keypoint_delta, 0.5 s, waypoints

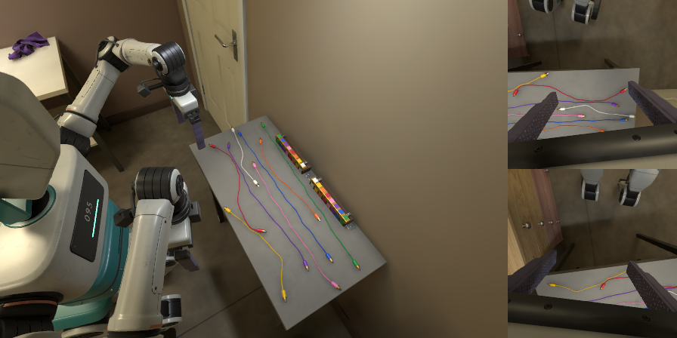R -155 616 213, 0 100 0, -21 0 98, 128. L -205 610 566, 0 100 0, -58 0 82, 128. Base. Camera 1693, 0 82 57, 100 0 0

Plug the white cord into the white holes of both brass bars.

R500500500 L500500500 B553502547
